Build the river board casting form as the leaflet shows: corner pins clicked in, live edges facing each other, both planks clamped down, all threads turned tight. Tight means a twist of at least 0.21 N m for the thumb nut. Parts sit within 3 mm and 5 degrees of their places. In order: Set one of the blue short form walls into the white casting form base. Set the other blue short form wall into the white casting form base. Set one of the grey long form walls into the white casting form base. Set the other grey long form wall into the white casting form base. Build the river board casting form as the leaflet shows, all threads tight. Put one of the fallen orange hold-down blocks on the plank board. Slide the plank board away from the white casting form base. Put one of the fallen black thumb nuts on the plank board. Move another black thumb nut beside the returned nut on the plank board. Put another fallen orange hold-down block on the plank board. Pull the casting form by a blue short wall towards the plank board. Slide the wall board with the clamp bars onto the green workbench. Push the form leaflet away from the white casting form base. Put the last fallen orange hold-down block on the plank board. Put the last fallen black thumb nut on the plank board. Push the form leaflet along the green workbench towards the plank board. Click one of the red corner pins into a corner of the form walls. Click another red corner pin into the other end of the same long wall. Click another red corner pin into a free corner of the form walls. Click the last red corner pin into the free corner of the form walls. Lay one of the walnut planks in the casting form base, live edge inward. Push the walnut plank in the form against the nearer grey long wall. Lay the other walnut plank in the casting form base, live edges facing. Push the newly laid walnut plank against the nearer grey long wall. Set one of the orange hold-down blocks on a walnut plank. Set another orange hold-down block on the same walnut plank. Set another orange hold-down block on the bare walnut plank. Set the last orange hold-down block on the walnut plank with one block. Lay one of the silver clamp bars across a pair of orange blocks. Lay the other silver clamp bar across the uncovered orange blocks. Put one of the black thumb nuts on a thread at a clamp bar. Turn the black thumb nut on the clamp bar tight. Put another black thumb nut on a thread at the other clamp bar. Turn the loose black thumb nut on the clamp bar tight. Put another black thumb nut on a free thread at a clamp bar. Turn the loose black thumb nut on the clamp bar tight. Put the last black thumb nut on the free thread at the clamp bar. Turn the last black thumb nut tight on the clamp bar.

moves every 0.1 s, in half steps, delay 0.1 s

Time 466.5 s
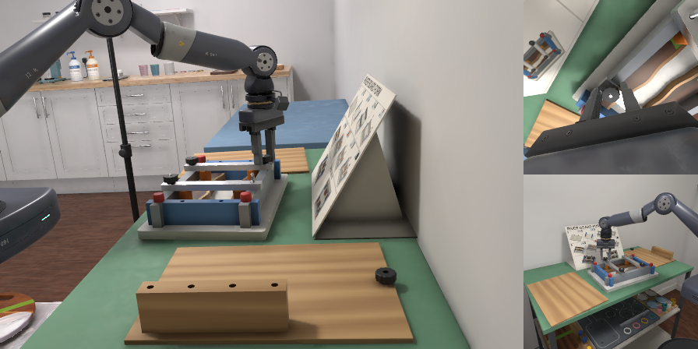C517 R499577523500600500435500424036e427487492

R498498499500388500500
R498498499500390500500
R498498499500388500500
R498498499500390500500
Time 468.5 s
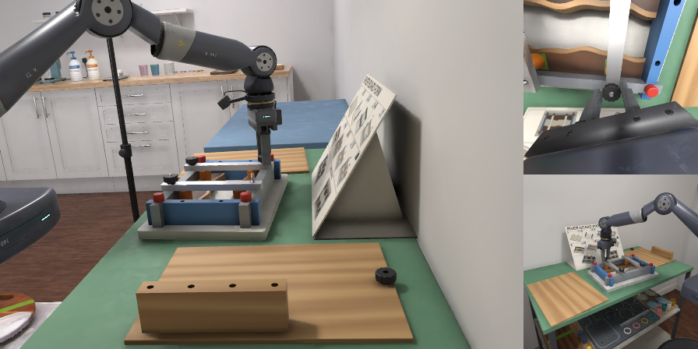C517 R499577523500600499480501598036e427487492

hold
R497498496500544500483
R497498496500586500500
R498498499501602498500
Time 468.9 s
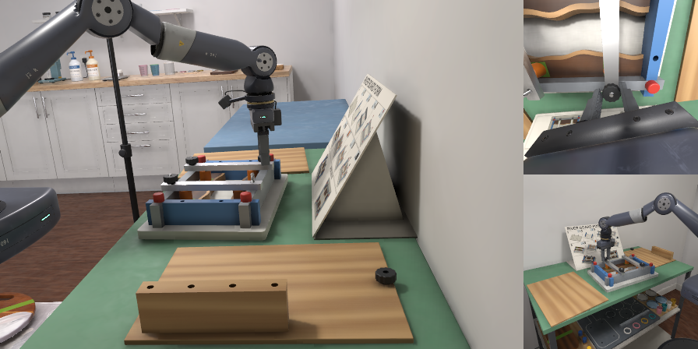C517 R499577523500600499502501600031e427487492

R500498496501604498500
R500498496500604500500
R500498496500602500500
R500498496500604500500
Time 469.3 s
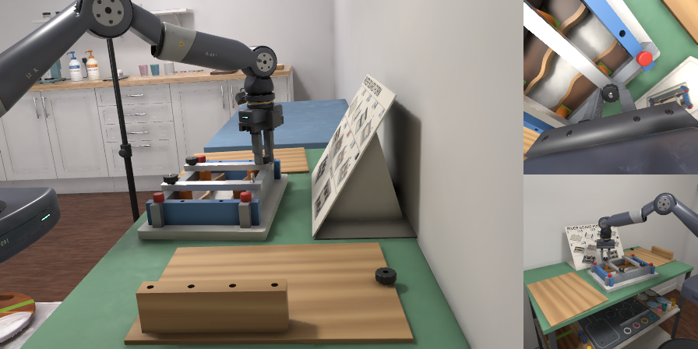C517 R499577524499600499571501571029e427487492

R498498495498604499500
R498498495498604499500
R498498495498604499500
R498498495498604499500
